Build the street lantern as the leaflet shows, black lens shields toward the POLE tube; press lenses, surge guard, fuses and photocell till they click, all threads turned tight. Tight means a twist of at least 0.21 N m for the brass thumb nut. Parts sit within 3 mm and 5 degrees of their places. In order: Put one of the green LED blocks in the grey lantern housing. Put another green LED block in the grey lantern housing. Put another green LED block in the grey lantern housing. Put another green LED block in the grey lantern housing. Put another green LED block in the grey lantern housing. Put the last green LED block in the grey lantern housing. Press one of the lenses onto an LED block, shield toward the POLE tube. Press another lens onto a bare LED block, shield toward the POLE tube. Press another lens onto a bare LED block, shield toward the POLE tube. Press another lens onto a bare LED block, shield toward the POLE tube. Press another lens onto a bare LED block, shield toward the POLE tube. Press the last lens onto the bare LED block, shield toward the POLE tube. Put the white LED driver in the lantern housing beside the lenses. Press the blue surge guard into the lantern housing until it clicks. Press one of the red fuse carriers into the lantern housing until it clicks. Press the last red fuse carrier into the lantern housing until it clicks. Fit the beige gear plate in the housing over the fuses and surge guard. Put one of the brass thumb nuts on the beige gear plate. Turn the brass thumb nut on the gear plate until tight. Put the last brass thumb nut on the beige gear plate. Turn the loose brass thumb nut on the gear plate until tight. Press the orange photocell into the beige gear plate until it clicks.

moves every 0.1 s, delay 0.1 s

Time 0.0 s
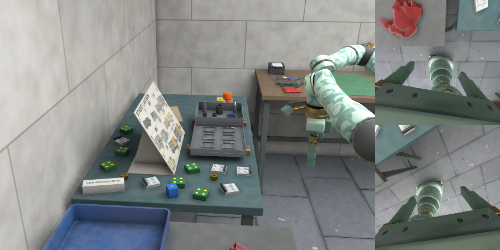C523 R621643598501600500531500595110e678585643 L591630508500600500531500595110e599584436

hold
R501497500 L501497500
R501490500e501497501 L501490500e506484499
R501482499e501491500 L502482499e510471499
R502475499500500501500e502484499 L502475499500500501500e512465499
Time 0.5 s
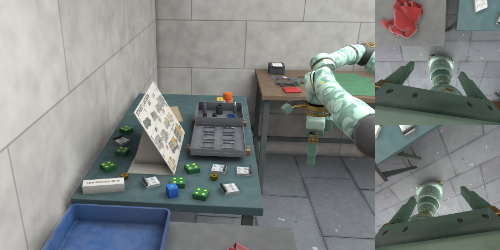C523 R621639598501600500531500595110e678583643 L591626508500600500531500595110e601578436

R502472499e503480498 L502472499e512465500
R500473500e502480497 L500473500e510468501
R500476500e501480497 L500476500e508472501
R500478500e501480497 L500477500e507474501
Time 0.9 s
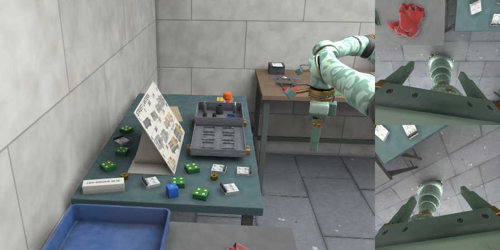C523 R622628598500600500531500595110e679574642 L591615507499600500531500595110e605564436

R500478500e501480497 L500478500e506475501
R500477500e501480497 L500477500e506474501
R500478500e501480498 L500478500e506475501
R500483500e500483498 L500483500e505477501
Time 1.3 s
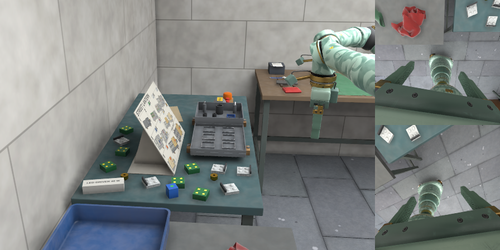C523 R622618598500600500531500595110e680566641 L591606507499600500531500595110e608554437

R500489500e500488499 L500490500e503483501
R500497500 Le501492501
L500500500500500499500
R500500500500500499500
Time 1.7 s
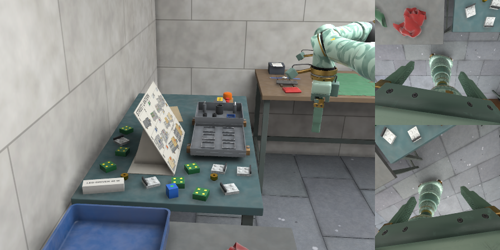C523 R621616598500600500531500595110e680563640 L591604508500600500531500595110e609549437

hold
hold
R505501513500506501500 L497505483500496500470
R509503527500512501500 L493512465500492500500
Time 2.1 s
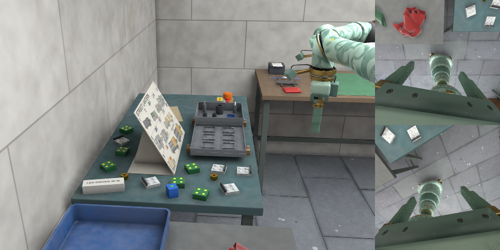C523 R622616600501600500534500594110e681563641 L590605505500600500529500596098e609550435

R514505539500515500500 L491517453500491500500
R515506544500515500500 L491517449500491500500
R516507548500516500500 L490519447500492500500
R516507548500516500500 L489519447500492501500
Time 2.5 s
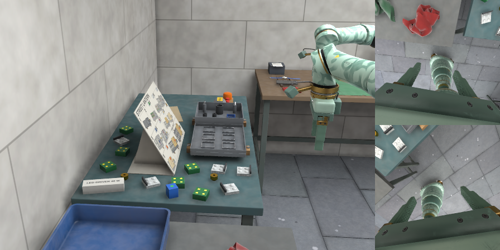C523 R628619618500600499554500584110e694568647 L586612485500600501516499599080e614558417

R516506547501516500500 L489519447499492500500
R516506545501516500500 L489519447499492500500
R513505538501514500500 L489519447499492500500
R509504527501511500500 L489519446499492500500
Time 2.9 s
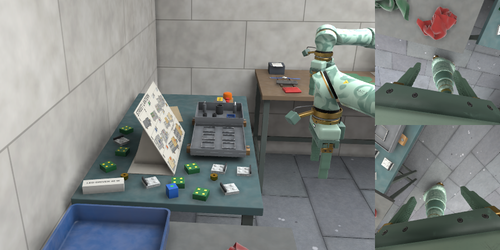C523 R634622636500600499571500571110e704573650 L582620463500600501505499600080e622568402

R504501513501506500500 L489519446499492500500
R501500504 L489519447499492500500
L489519447500492500500
R501500500500500500500 L488519447500492500500
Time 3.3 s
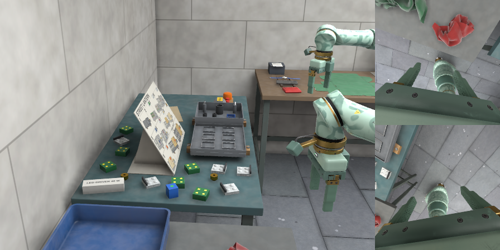C523 R635622639500600500575500567110e706574650 L577629441500600501493499600080e631578393

L488519447499492501500
R500499500 L488519447499492501500
L488519447499492501500
L488519446499492500500
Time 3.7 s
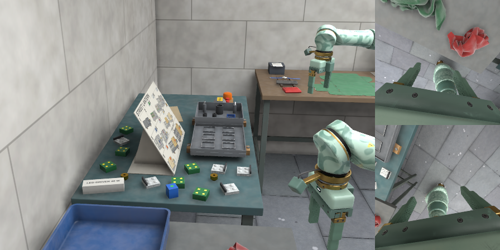C523 R635622639500600500575500567110e706574650 L573637419500600501482499598080e639585388

L488518447499492500500
L488518447500492501500
L488519447500492501500
L489518449499492501500
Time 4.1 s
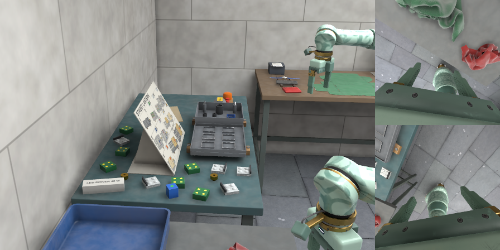C523 R635622639500600500575500567110e706574650 L569645397500600501471499596080e640587387

L490515456499492501500
L491511467499492501500
L494506482
L497501494
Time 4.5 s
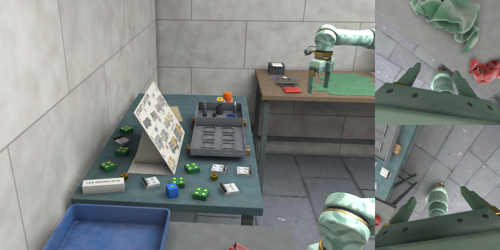C523 R634622639500600500575500567110e706574650 L566650382500600500461500592080e638587388

hold
hold
hold
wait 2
B501500499
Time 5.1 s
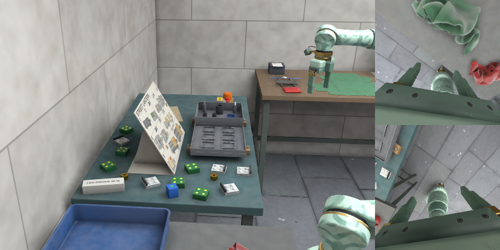C523 R635622639500600500575500567110e706574650 L565650382499600500461500592080e638587388

B503500497
B505500496
B506500495
B507499494
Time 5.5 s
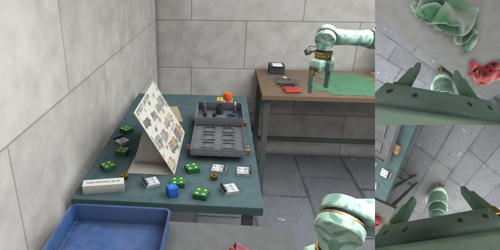C523 R634622640500600500575500566110e705574650 L563650384499600500462500593080e635587389

B509499492
B510499490
B512500489
B513500488
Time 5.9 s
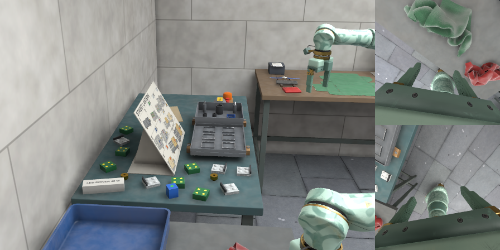C523 R634622643500600500577500564110e706574652 L557650389499600500464500593080e628587393

B515499487
B516499485
B517499485
B518499483
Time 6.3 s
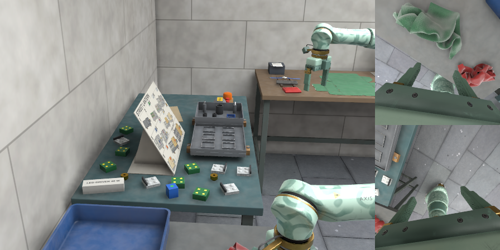C523 R633622648500600500579500561110e705574654 L546650397499600500468500595080e617587398

B520499482
B522499481
B523498480
B523498479
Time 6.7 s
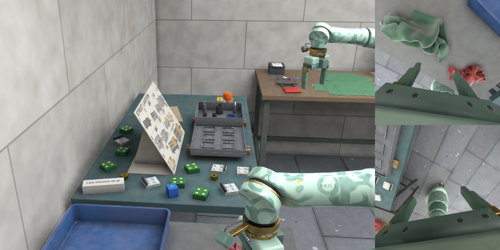C523 R633622655500600500582500557110e705574657 L532650408499600500473500596080e603587407

B524498477
B526499477
B527499476
B528498475
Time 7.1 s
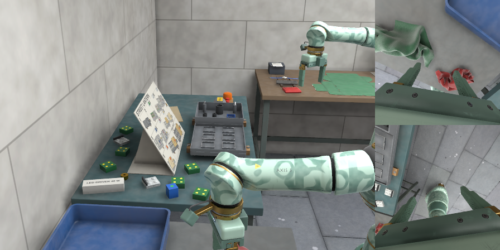C523 R633622663500600500586500551110e705574660 L516650424499600500480500598080e586587418

B528498474
B529498473
B530498472
B531498472
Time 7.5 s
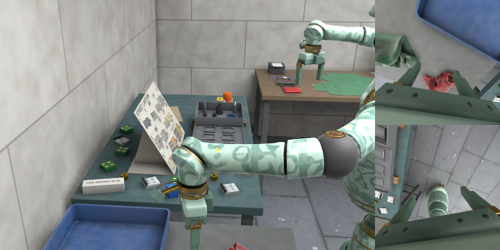C523 R634622672500600500590500545110e705574665 L499650443499600500487500599080e568587432

B532498472
B533498471
B533497470
B533497470
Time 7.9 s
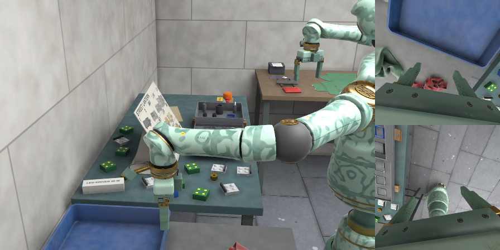C523 R634622683500600500593500537110e705574669 L481650465499600500495500600080e549587449

B534497469
B534498469
B534498469
B535498468
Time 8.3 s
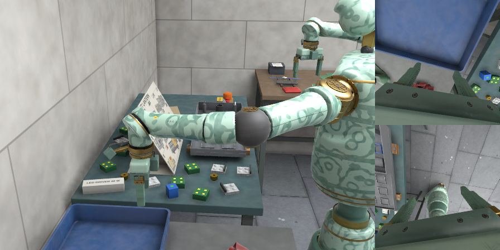C523 R637622694500600500596500529110e706574674 L465650491499600500504500600080e531587468

B535497468
B535497468
B535497468
B535498469
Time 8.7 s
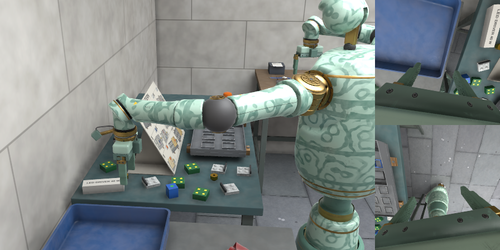C523 R641622705500600500598500519110e708574679 L451650519499600500514500599080e514587490

B535498469
B535498468
B534497469
B535497468
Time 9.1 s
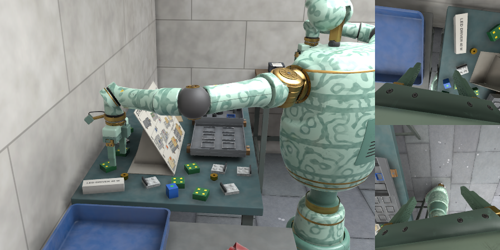C523 R645622715500600500599500510110e710574683 L439650548499600500523500597080e499587513

B534498469
B534498469
B534498470
B533497470
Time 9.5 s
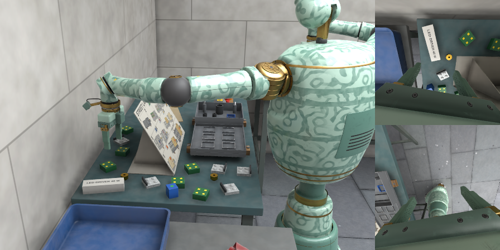C523 R651622725500600500600500502110e712574687 L430650576499600500531500595080e487587537

B532498471
B531498472
B531498472
B530498473
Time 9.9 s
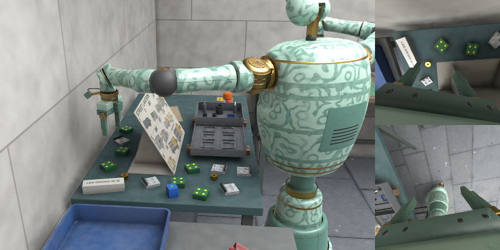C523 R657622734500600500600500493110e714574691 L424650604499600500539500592080e478587560

B530498473
B528498474
B528498475
B527498476
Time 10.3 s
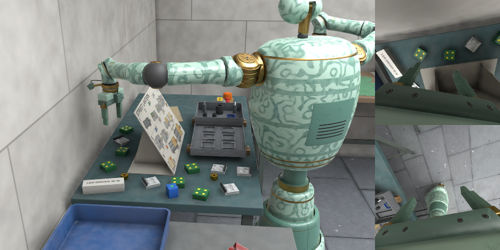C523 R663622742500600500599500485110e717574694 L421650630499600500546500589080e471587581

B525498477
B523499478
B523499479
B522499480
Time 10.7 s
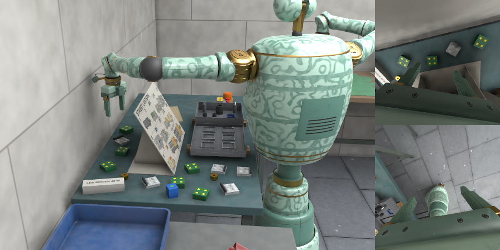C523 R668622748500600500598500479110e719574697 L420650652499600500552500586080e467587600

B521498482
B520499482
B519499484
B517499485
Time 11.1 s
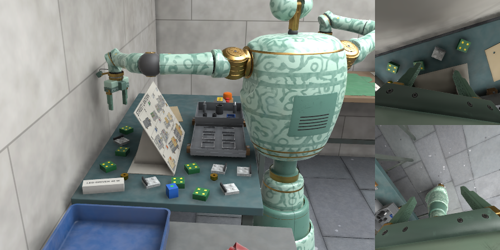C523 R673622753500600500596500474110e721574699 L420650671499600500556500583080e464587615

B515499486
B513499487
B512499489
B512499490
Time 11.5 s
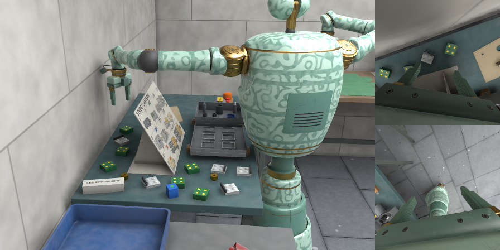C523 R677622756500600500595500470110e723574700 L421650684499600500560500580080e463587626

B510500491
B508500492
B507500494
B506500496
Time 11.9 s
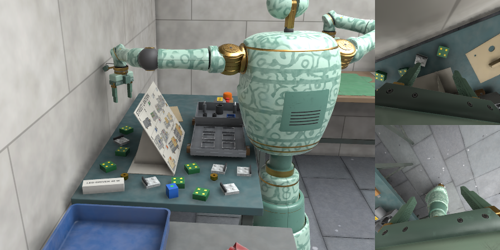C523 R679622758500600500595500468110e723574701 L421650692499600500562500579080e462587633

B504500497
B502500498
hold
hold
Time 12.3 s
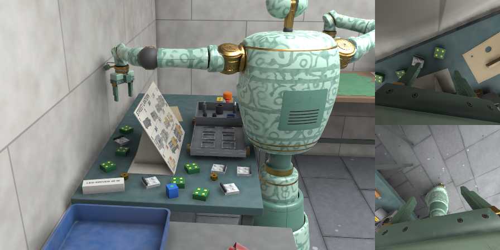C523 R680622759500600500594500467110e724574702 L421650695499600500562500578080e462587635

hold
hold
L501516501
L502534502
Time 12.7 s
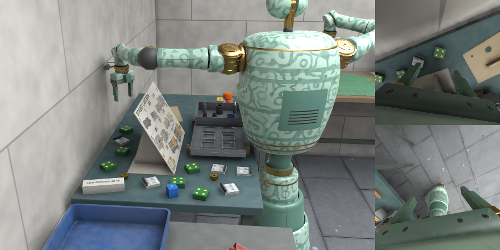C523 R680622759500600500594500467110e724574702 L421651695499600501562500578080e462587635

L503546502
L504548503
L503547503500501500500
L503543503
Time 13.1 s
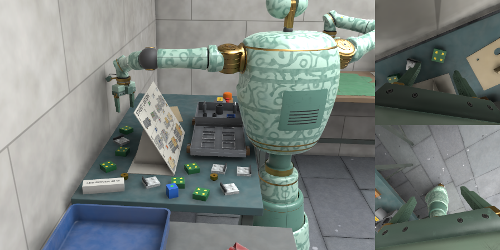C523 R680622759500600500594500467110e724574702 L423669696500600500562500578080e462590642

L503534502
L502523501500500500500
L501512500
hold
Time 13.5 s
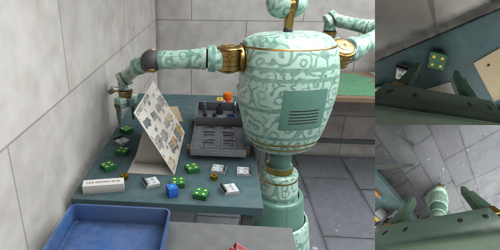C523 R680622759500600500594500467110e724574702 L423682697500600500563500578080e462593647

L500499500
hold
hold
hold
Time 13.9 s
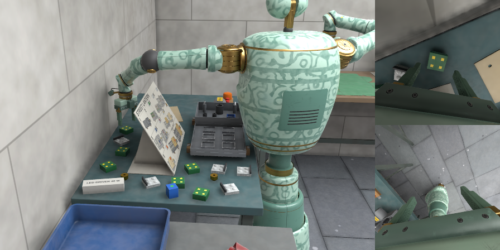C523 R680622759500600500594500467110e724574702 L423683697500600500563500578080e462593647

L498507501
L496515502
L496518501
L497516500
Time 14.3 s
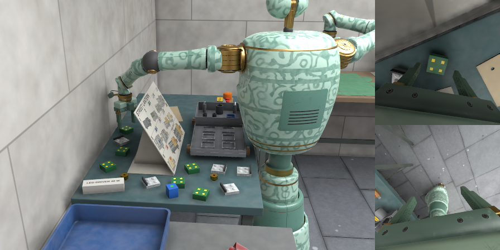C523 R680622759500600500594500467110e724574702 L422688698500600500563500578080e463596651

L499512500
L500508500
L500504500
hold
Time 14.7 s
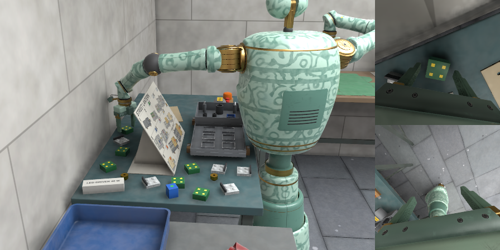C523 R680622759500600500594500467110e724574702 L422692698500600500563500578080e464598653

hold
L500500500500499499460
L500500500500499499460
L500500500500500500460
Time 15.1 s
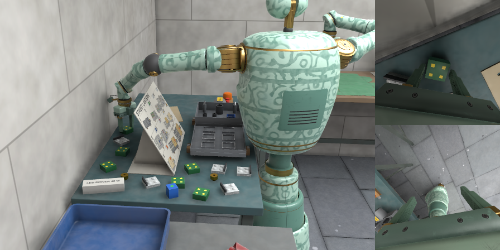C523 R680622759500600500594500467110e724574702 L422692698501600500562500578049e464599654

L500499499500501500490
L500499499500500500490
L500499499500500500490
hold
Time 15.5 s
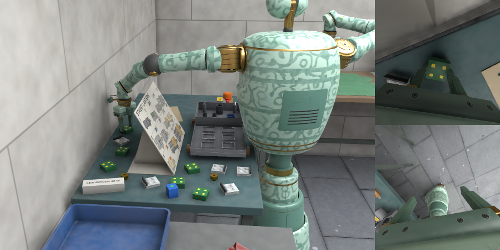C523 R680622759500600500594500467110e724574702 L422692698501600500563500578049e464598653

hold
hold
L500500500
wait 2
L500486500
L500471500
L502456500500501500500
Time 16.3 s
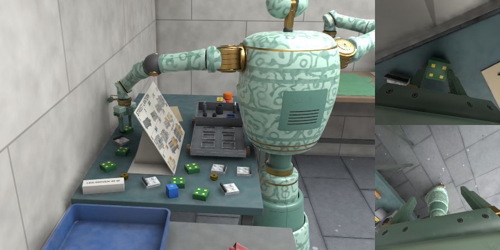C523 R680622759500600500594500467110e724574702 L422688698500600500563500578049e463596650

L506449501500503500500
L511446504500505500500
L518447507500506500500
L528451510500508500500
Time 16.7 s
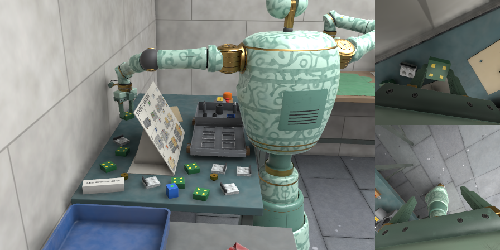C523 R680622759500600500594500467110e724574702 L425668699500600500566500575049e462589640

L535457513500510500500
L542464514499511499500
L548471515499512499500
L551478515499512499500
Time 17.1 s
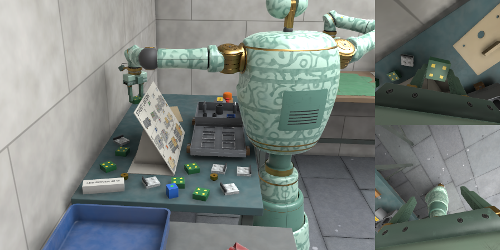C523 R680622759500600500594500467110e724574702 L440651704499600500576500565049e462587636

L555483515500513499500
L555489513500513499500
Re500500499 L557492512500513499500e501492513
L557495510499513499500e501491516
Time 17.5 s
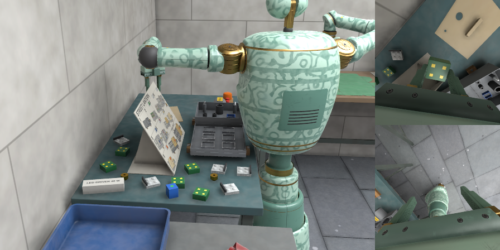C523 R680622759500600500594500467110e724574702 L462645711499600500587501550049e462585639

L558497509500513499500e502492519
L559501508500513499500e503493522
L558502506500512499500e505492526
L559504504499512499500
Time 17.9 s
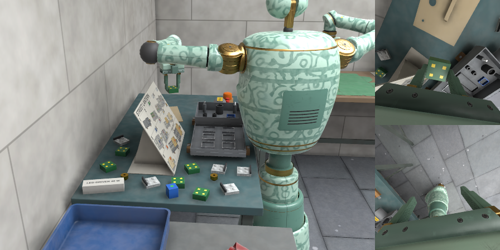C523 R680622759500600500594500467110e724574702 L485644715499600500594501534049e463582648

L558506503499513499500
L557507502500513499500
L557508500500513499500
L558509498500513499500
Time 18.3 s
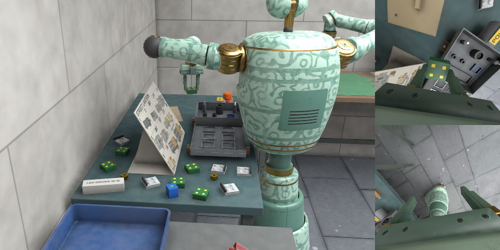C523 R680622759500600500594500467110e724574702 L509647717499600500599501516049e466579662

L558510497500512499500
L558511496500512499500
L557512495500513499500
L557513493500513499500
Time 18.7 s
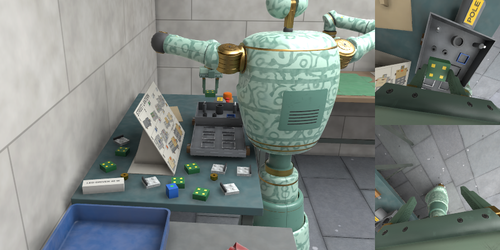C523 R680622759500600500594500467110e724574702 L532651716499600500600501499049e475579680

L557514492500513499500
L556514491500513499500
L553514490500514499500
L544512491500513499500
